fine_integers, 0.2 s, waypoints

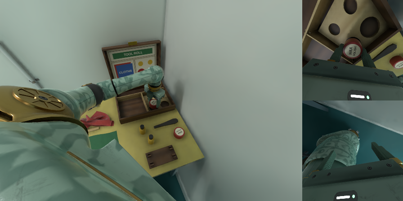R 186 -193 606, 0 0 -100, 0 -100 0, 110. L 479 345 839, -1 0 -100, -3 -100 0, 54. Base. Head 41 49. Camera 119 52 1388, 50 43 -75, 66 -75 0
18624,-19269,60636,31416,0,-9,11000,47886,34522,83947,-31382,469,127,5368,0,0,0,7198,8504

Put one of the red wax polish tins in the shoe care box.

18621,-19275,60634,31417,-1,-3,11000,47835,34466,83603,-31383,463,123,4796,2,8,-5,7192,8505
